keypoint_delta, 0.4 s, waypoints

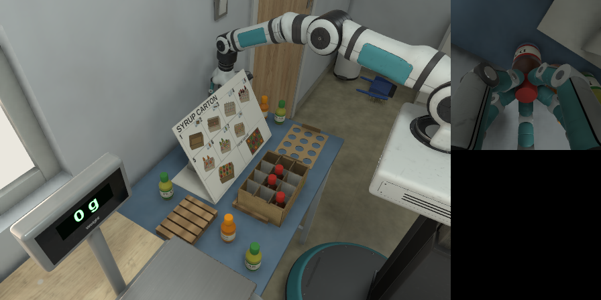R -3 768 1122, -7 100 5, -83 -4 -56, 20, tips 0 -17 146, 17 -5 146, 11 15 146, -11 15 146, -17 -6 146. Base. Camera 870, 1 69 73, 100 -1 0

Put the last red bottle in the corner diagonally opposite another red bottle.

R500492499487499492512500509t500516491i478508486m487482487r513482487l520507487 B500500500
